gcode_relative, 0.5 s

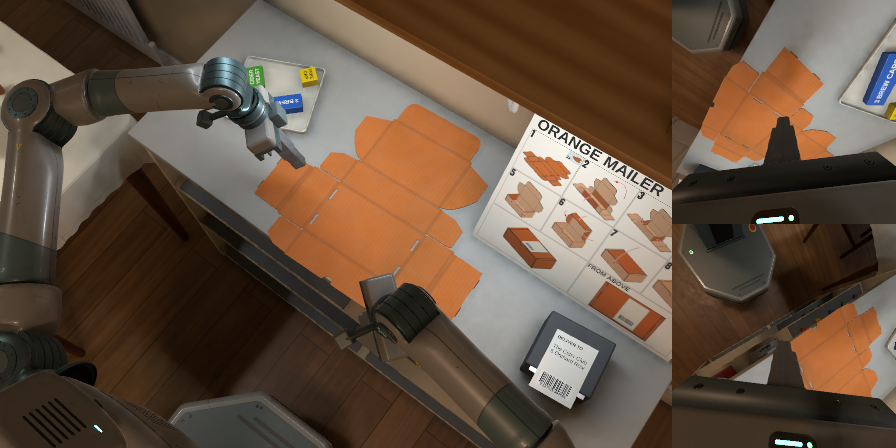R 475 -129 113, 3 34 -94, 61 74 29, 0. L 656 170 110, 15 -31 -94, 67 73 -14, 0. Base. Camera 263 -349 1263, 26 30 -92, 60 -80 -9

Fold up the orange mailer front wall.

T1 G91 G1 X0.2 Y40.4 Z-28.1 A8.4 B3.4 C-16.4 S0.1
T2 G91 G1 X4.8 Y-69.7 Z-14.3 A-5.8 B-7.3 C-17.7 S0.1
